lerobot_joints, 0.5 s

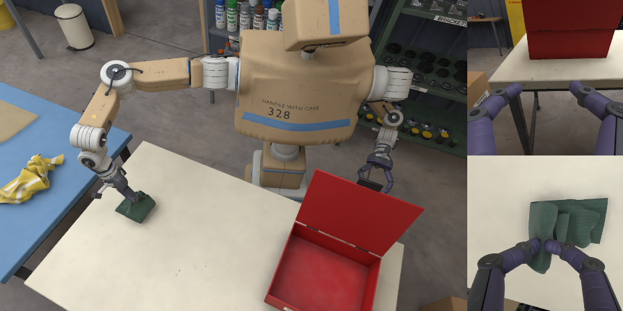R joints 116 77 -132 76 -68 26 -151, 331 -547 85, 11 29 -95, -46 -84 -30, 1, tips 0 -12 144, 0 6 142. L joints -56 -4 41 122 -52 26 97, 199 309 75, 93 -33 -17, -33 -94 1, 58, tips 0 38 146, 0 -37 147. Torso joints 515. Base. Camera 802 -158 1025, -59 -5 -80, -9 100 1
{"right_j1.pos": 116.2, "right_j2.pos": 77.1, "right_j3.pos": -132.0, "right_j4.pos": 76.5, "right_j5.pos": -68.1, "right_j6.pos": 25.9, "right_j7.pos": -151.4, "right_grip.pos": 1, "right_thumb_x.pos": 0.0, "right_thumb_y.pos": -11.5, "right_thumb_z.pos": 144.2, "right_index_x.pos": 0.0, "right_index_y.pos": 5.8, "right_index_z.pos": 142.4, "left_j1.pos": -55.9, "left_j2.pos": -4.1, "left_j3.pos": 41.3, "left_j4.pos": 121.7, "left_j5.pos": -52.4, "left_j6.pos": 26.1, "left_j7.pos": 96.8, "left_grip.pos": 46, "left_thumb_x.pos": 0.0, "left_thumb_y.pos": 38.0, "left_thumb_z.pos": 145.7, "left_index_x.pos": 0.0, "left_index_y.pos": -36.8, "left_index_z.pos": 146.5, "t1.pos": 515.4, "forward.pos": 0.0, "left.pos": 0.0, "turn_left.pos": 0.0}

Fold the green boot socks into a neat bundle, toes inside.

{"right_j1.pos": 87.8, "right_j2.pos": 69.5, "right_j3.pos": -138.0, "right_j4.pos": 37.4, "right_j5.pos": -44.4, "right_j6.pos": 72.7, "right_j7.pos": -163.0, "right_grip.pos": 0, "right_thumb_x.pos": 0.0, "right_thumb_y.pos": 15.4, "right_thumb_z.pos": 128.3, "right_index_x.pos": 0.0, "right_index_y.pos": -25.7, "right_index_z.pos": 120.8, "left_j1.pos": -55.9, "left_j2.pos": -4.0, "left_j3.pos": 41.4, "left_j4.pos": 121.6, "left_j5.pos": -52.4, "left_j6.pos": 26.1, "left_j7.pos": 96.8, "left_grip.pos": 46, "left_thumb_x.pos": 0.0, "left_thumb_y.pos": 38.8, "left_thumb_z.pos": 145.6, "left_index_x.pos": 0.0, "left_index_y.pos": -37.5, "left_index_z.pos": 146.1, "t1.pos": 515.4, "forward.pos": 0.0, "left.pos": 0.0, "turn_left.pos": 0.0}
